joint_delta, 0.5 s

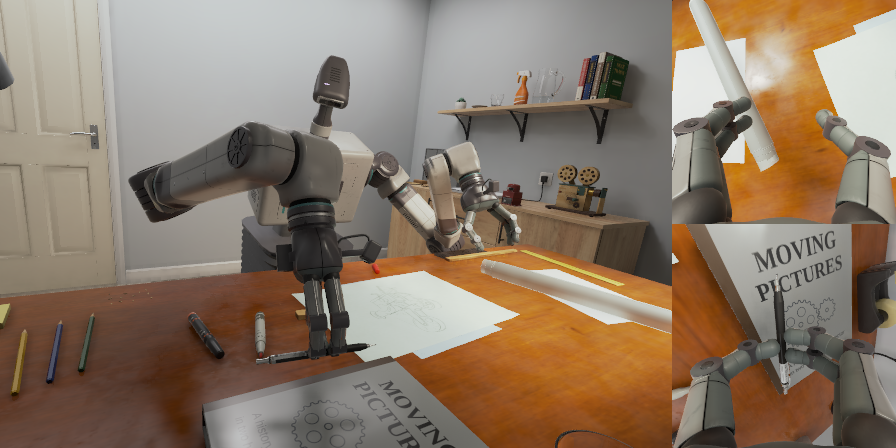R joints 103 37 -60 62 -121 82 -146, 869 -299 826, 45 -4 -89, 86 -25 44, 4, tips 0 -13 129, 12 8 131, -12 8 131. L joints 56 33 -21 136 31 -115 112, 643 268 863, 60 2 -80, -25 -95 -21, 72, tips 0 45 146, 12 -44 146, -12 -44 147. Torso joints 65. Camera 1185 -468 1062, -86 46 -22, 46 88 7

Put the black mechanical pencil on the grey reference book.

R564334484161506558357496t500503498i500497499m500497499 L499500500500500500500499t500500500i500500501m500500500
